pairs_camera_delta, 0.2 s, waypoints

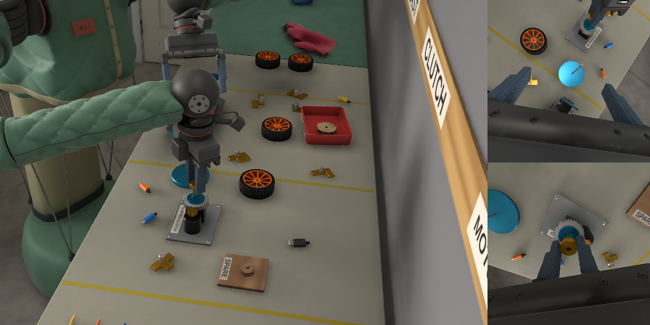R -97 42 1157, -5 81 58, 53 51 -68, 24. L -104 -162 1261, 11 99 5, -96 12 -24, 110. Camera 1646, 4 -81 -58

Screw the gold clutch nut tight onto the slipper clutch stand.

R: position x=-1 y=+0 z=+0 rotation rx=+0.8 ry=-14.8 rz=-11.1 grip=+15 | L: position x=+0 y=+0 z=+0
